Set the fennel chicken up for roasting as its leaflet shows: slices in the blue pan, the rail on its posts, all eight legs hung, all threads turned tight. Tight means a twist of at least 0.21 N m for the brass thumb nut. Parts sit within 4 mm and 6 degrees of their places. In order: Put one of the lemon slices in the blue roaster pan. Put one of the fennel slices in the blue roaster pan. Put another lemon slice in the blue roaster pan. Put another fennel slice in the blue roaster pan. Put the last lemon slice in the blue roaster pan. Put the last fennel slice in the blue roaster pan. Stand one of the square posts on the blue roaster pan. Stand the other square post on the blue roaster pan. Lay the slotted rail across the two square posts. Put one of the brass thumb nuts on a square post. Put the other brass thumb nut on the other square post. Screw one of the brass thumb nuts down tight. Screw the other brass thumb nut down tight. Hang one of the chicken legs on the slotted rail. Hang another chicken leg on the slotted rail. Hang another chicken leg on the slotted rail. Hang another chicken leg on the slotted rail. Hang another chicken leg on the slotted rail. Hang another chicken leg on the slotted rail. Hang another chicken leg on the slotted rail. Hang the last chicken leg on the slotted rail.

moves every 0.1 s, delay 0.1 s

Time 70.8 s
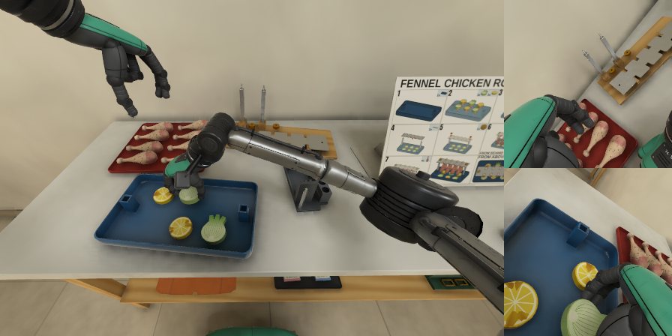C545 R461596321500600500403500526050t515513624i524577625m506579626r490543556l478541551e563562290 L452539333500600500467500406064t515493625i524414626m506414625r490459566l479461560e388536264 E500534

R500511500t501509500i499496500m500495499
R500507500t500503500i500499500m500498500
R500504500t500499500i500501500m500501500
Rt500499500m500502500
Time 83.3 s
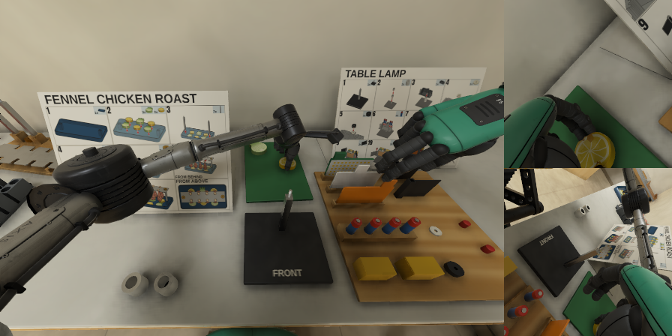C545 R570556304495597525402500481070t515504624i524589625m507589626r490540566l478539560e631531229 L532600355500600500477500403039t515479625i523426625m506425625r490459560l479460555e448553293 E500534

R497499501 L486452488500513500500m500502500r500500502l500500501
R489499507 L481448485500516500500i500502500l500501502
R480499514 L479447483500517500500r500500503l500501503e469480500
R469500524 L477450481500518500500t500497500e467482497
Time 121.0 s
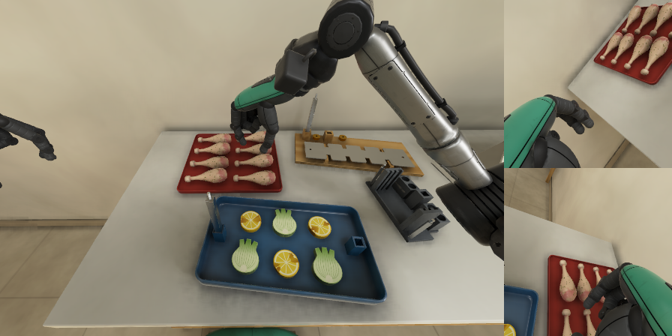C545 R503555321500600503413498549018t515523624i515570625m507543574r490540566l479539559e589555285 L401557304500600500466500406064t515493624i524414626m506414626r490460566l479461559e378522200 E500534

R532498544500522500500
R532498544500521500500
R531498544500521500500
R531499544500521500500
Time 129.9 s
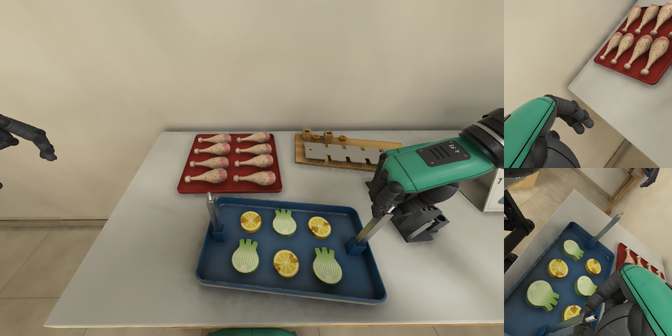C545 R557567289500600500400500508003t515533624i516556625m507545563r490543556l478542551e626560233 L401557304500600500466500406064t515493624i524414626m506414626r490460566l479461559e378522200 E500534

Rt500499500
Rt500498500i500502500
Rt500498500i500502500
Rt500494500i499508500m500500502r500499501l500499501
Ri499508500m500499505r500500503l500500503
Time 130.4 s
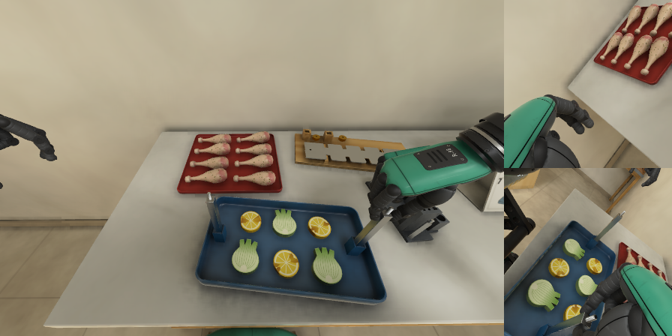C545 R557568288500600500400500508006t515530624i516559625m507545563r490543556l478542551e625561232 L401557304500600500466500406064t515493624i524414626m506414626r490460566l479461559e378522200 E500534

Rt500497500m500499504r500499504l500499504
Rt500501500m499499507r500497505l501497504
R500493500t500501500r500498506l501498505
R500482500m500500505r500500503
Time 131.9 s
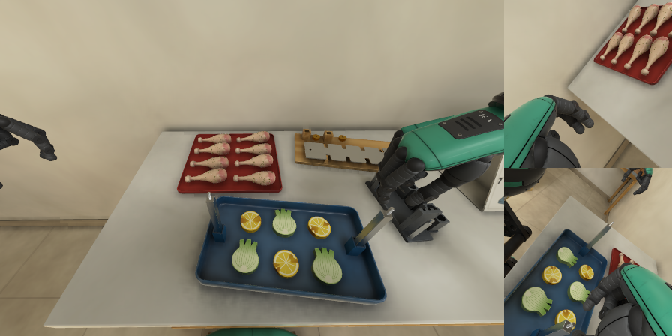C545 R557556288500600500400500508014t515526624i515567626m507543574r490541566l478539560e628552236 L401557304500600500466500406064t515493624i524414626m506414626r490460566l479461559e378522200 E500534

Rt500471501i502527501m497525543r499507538l501500525
Rt500469498i503527498m497549544r496541553l497523546
Rt500477497i506522497m499557528r498568540l492558539
Rt500488497l492562516
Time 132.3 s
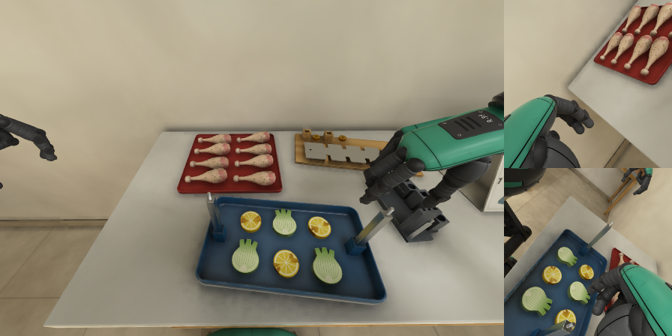C545 R557556288500600500400500508076t515496625i518597626m503577622r488561616l478548599e628552236 L401557304500600500466500406064t515493624i524414626m506414626r490460566l479461559e378522200 E500534

Rm501519501r500526501l496538498
Rr500509499l500514495
Rt500499500l501504498
Rl500504498
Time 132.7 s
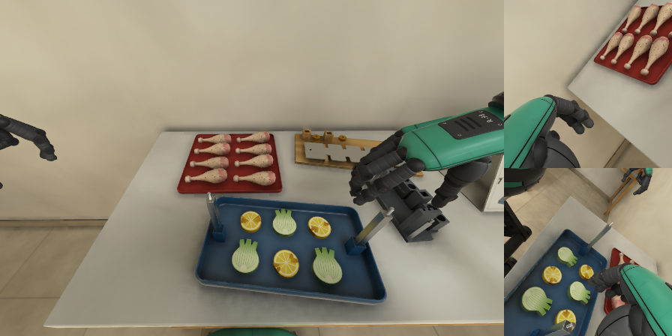C545 R557556288500600500400500508096t515489623i521605624m504606626r487605622l472601604e628552236 L401557304500600500466500406064t515493624i524414626m506414626r490460566l479461559e378522200 E500534

R501500504500501500500t500502501i500498501m500497500r500498499l500501499
R504500513500505500500m500497499
R508499525500511500500r500498500
R512500539500516500500l500498501
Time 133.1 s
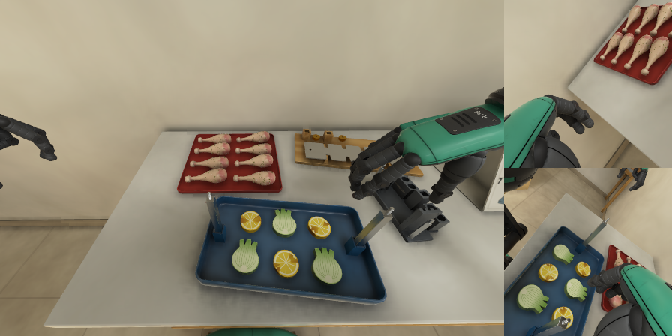C545 R558556292500600500401500513096t515490624i521604625m504603625r487604621l472602603e628551237 L401557304500600500466500406064t515493624i524414626m506414626r490460566l479461559e378522200 E500534

R514500548500520500500
R515500553500522500500
R515500554501523500500
R515500554501523500500
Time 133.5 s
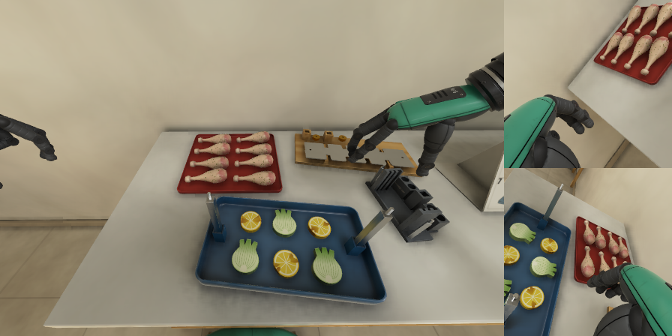C545 R564556311500600499408500540096t515490624i521603625m504603625r487604622l472600604e626550243 L401557304500600500466500406064t515493624i524414626m506414626r490460566l479461559e378522200 E500534

R516499554501523500500
R516499554501523500500
R516501553501523500500
R516505552501525499500
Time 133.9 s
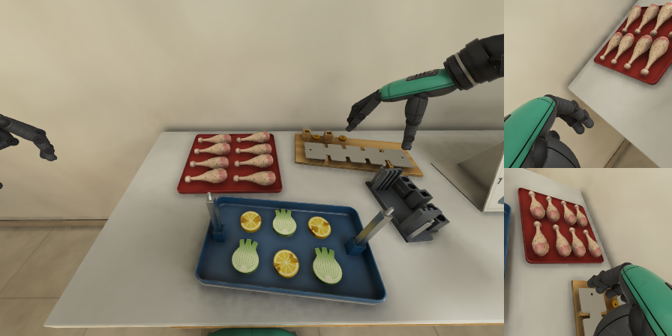C545 R571556334499600499426500567096t515490624i521603625m504603625r487604622l472600604e621553255 L401557304500600500466500406064t515493624i524414626m506414626r490460566l479461559e378522200 E500534

R517511550501527499500
R518519545501528499500
R518527537501529499500
R518534529501530500500
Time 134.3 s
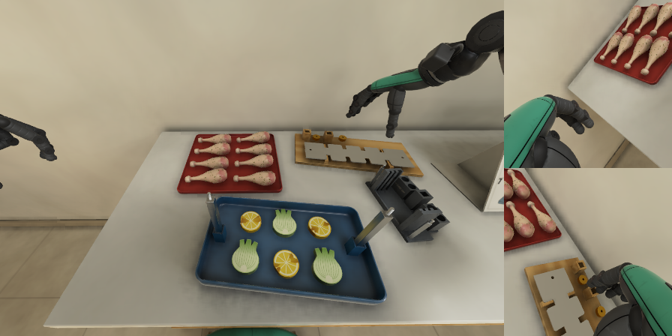C545 R578562353500600499456501590096t515490624i521603625m504603625r487604622l472600604e616554263 L401557304500600500466500406064t515493624i524414626m506414626r490460566l479461559e378522200 E500534

R518539524501531500500
R517543520501530499500
R515542516501528499500
R512534512501522499500
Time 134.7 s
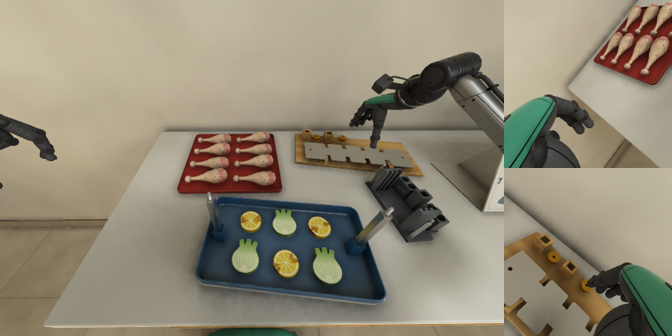C545 R585578363500600500497500600096t515490624i521603625m504603625r487604622l472600604e613558264 L401557304500600500466500406064t515493624i524414626m506414626r490460566l479461559e378522200 E500534

R508523508501515500500
R504511504500508500500
hold
hold
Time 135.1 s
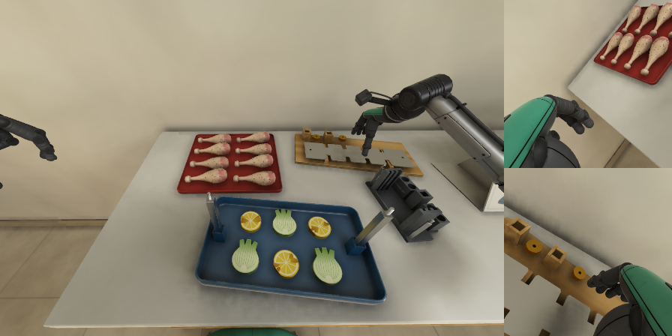C545 R588586366499600500515500599096t515490624i521603625m504603625r487604622l472600604e612561264 L401557304500600500466500406064t515493624i524414626m506414626r490460566l479461559e378522200 E500534

hold
R500509500501499499500
R500518500
R500526500500498500500
R501528501
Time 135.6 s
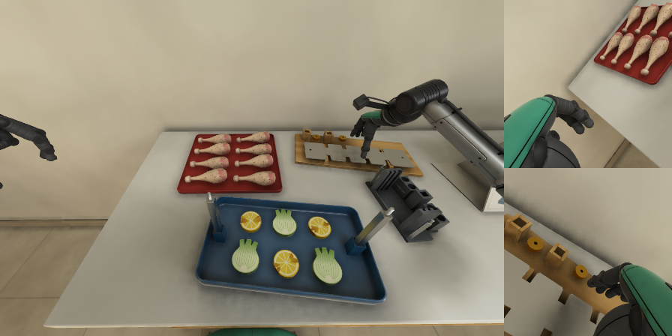C545 R588588366500600500515499599096t515490624i521603625m504603625r487604622l472600604e612562263 L401557304500600500466500406064t515493624i524414626m506414626r490460566l479461559e378522200 E500534

R500524501500499500500
R500516500
R500507500
R500502500
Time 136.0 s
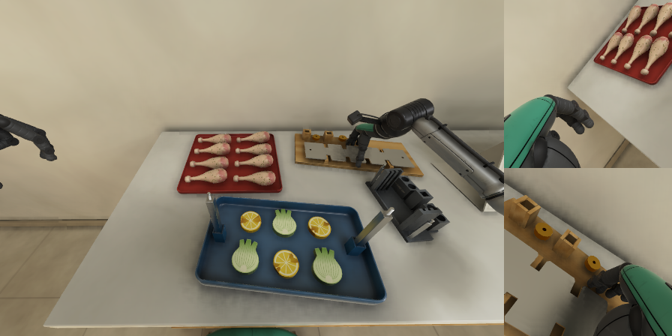C545 R588599366500600500513500599096t515490624i521603625m504603625r487604622l472600604e611565262 L401557304500600500466500406064t515493624i524414626m506414626r490460566l479461559e378522200 E500534

hold
hold
R500500500t500507500i500496500m500494500r500495500l500491504
R500501500t500512500i500490500m500488500r500489500
Rt500512500i500491500m500488500r500489500
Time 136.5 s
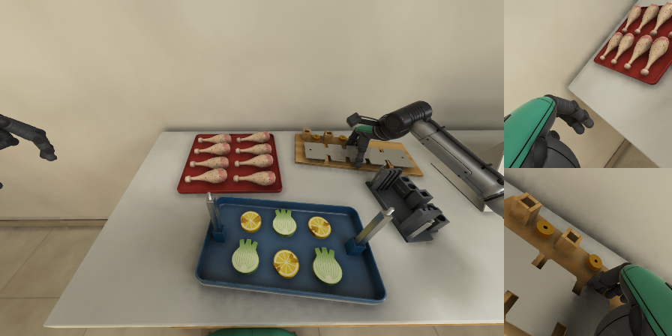C545 R588599366500600500513499599090t515495624i521600626m504600625r487601622l472596606e611566262 L401557304500600500466500406064t515493624i524414626m506414626r490460566l479461559e378522200 E500534

R500500499t500502501i500503499m500501500r500498500l500503499
Rt500517503i499498502m500501501r500499500
Rt501534501i499488503m500496501r500498500
Rt502540498i499481503m500491500r500495500
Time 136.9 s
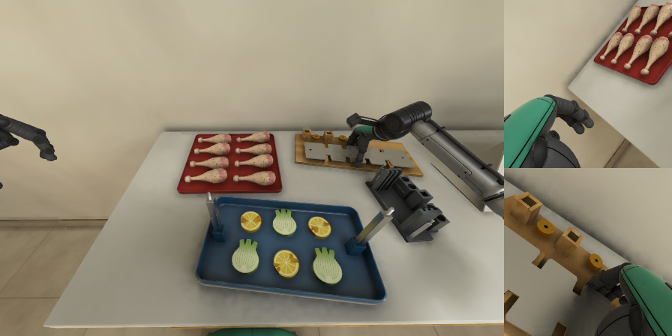C545 R588600366500600500513500599083t515499625i521599626m504596625r487597622l472595607e611566262 L401557304500600500466500406064t515493624i524414626m506414626r490460566l479461559e378522200 E500534

Ri500480503r500493501
Rt502538496i500479502m500490499
Rt502539496r501493501l500499500
R500499500r501494500
R500492500
R500482499
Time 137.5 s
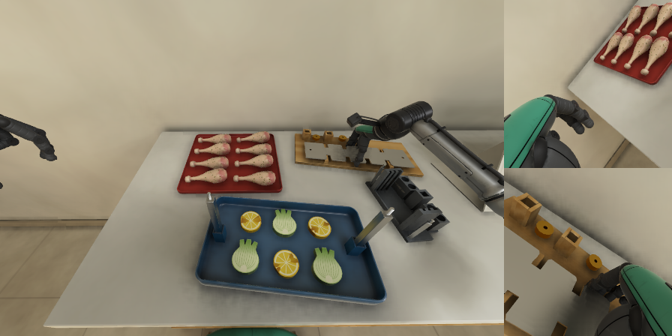C545 R588599366500600501513499599080t515501625i521598626m504595626r488596622l472595606e611566262 L401557304500600500466500406064t515493624i524414626m506414626r490460566l479461559e378522200 E500534

R498471498e504489504
R495464495500499500500
R489455491i499483502r500494501
R485448487
